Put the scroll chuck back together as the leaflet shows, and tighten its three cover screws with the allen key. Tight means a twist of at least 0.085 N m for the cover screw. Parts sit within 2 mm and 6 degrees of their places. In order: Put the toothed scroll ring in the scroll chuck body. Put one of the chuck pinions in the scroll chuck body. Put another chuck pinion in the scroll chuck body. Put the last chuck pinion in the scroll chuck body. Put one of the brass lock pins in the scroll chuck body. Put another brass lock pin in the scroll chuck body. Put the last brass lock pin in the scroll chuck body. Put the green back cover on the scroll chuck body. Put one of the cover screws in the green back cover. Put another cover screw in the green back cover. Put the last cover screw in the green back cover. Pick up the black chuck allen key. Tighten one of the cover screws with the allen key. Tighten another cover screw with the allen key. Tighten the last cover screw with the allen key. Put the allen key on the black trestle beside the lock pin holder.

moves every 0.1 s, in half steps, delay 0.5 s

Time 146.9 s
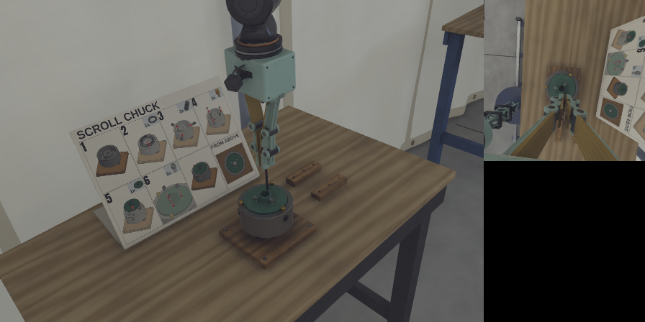C534 R505633451500600500450500587004e577457428

hold
hold
R500496500500492500500
R500490500500484500500
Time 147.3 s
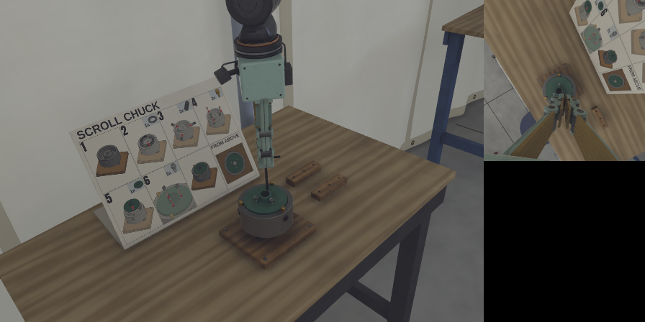C534 R505633451500600500507500600004e577457428

R500488500500474500500
R500490500500462500500
R500496500500442500500
R500498500500426500500
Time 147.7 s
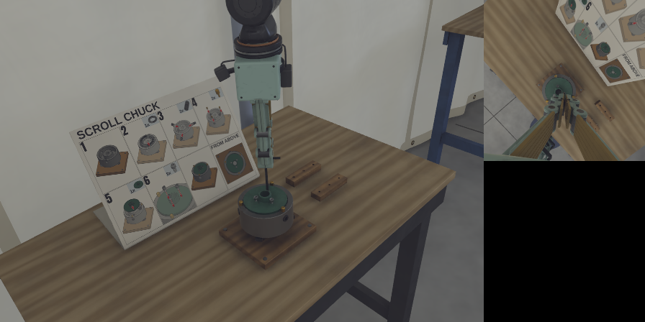C534 R505633451500600500511500599004e577457428

R500500500500418500500
R500500500500416500500
R500500500500416500500
R500500500500416500500
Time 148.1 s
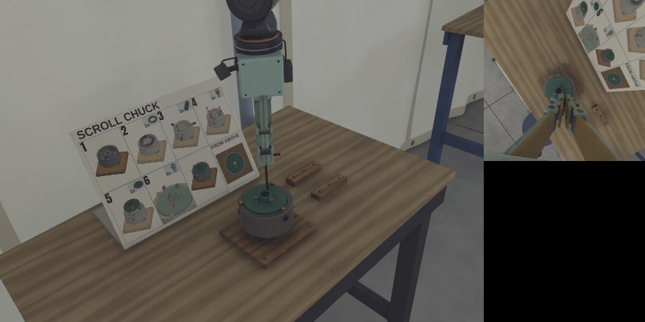C534 R505631451500600500488500599004e578456427

R500500500498416499500
R500500500498416499500
R500500500500416500500
R500500500500416500500
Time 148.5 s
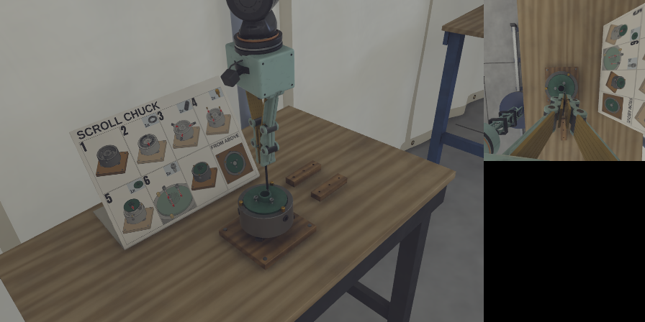C534 R505631451500600500429500570004e578456427

R500500500500416500500
R500500500500416500500
R500500500500414500500
R500500500500414500500
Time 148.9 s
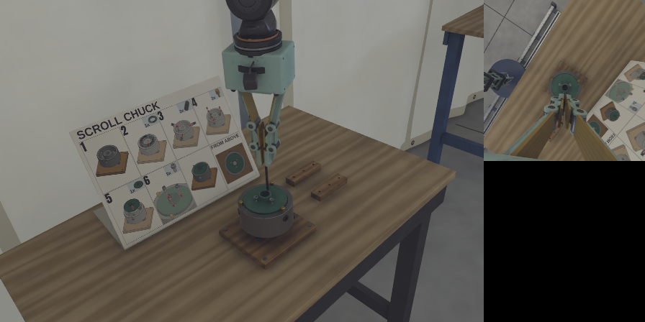C534 R505631451500600500403500524004e578456428

R500500500500416500500
R500500500500416500500
R500500500500416500500
R500500500500416500500
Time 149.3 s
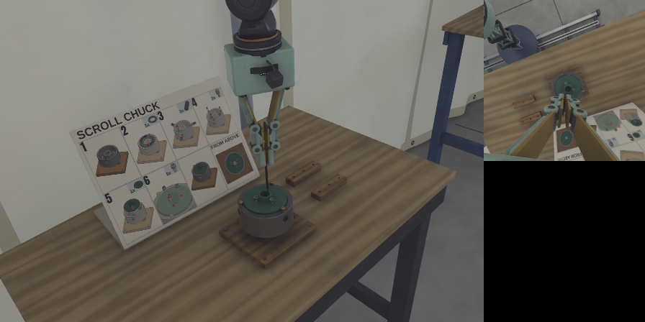C534 R505631451500600500407500464004e578456428

R500500500500414500500
R500500500500414500500
R500500500500416500500
R500500500500416500500
